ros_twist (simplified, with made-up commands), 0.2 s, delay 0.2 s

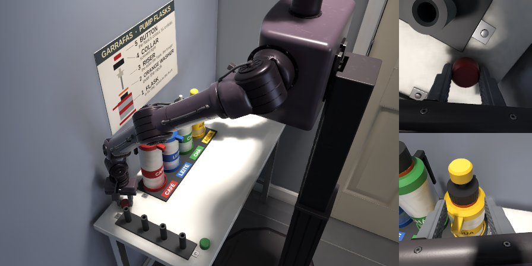R 423 -232 224, 84 24 -49, 28 -96 0, 50. L 520 270 15, 0 0 -100, 90 43 0, 34. Base. Camera -117 863 1111, 35 -65 -67, -88 -47 0

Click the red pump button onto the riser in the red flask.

right_twist: {linear: {x: 0.000, y: 0.000, z: 0.000}, angular: {x: 0.00, y: 0.00, z: 0.00}}
right_gripper: {position: 0.050}
left_twist: {linear: {x: -0.017, y: -0.003, z: 0.095}, angular: {x: 0.01, y: 0.00, z: 0.18}}
left_gripper: {position: 0.025}
cmd_vel: {linear: {x: 0.000, y: 0.000}, angular: {z: 0.00}}
